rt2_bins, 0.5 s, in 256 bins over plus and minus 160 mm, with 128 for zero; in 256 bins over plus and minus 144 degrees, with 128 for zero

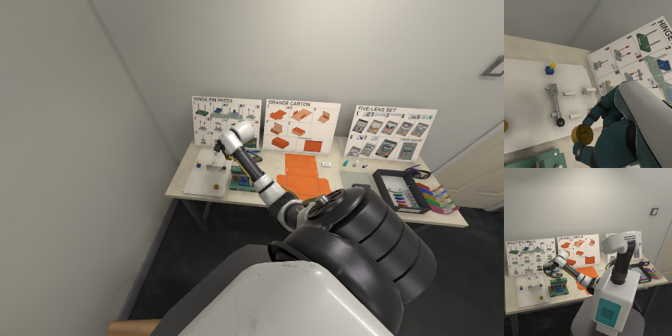R 535 -330 177, 1 0 -100, 100 1 1, 11, tips 15 29 124, 16 65 125, 6 45 63, -10 43 56, -22 42 50. Base. Head -41 51. Camera 43 -53 763, 48 -42 -78, -66 -75 0

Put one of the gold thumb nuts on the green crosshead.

0 129 127 127 128 128 128 255 128 128 128 128 128 128 128 128 128 128 128 128 128 128 128 110 148 125 128 128
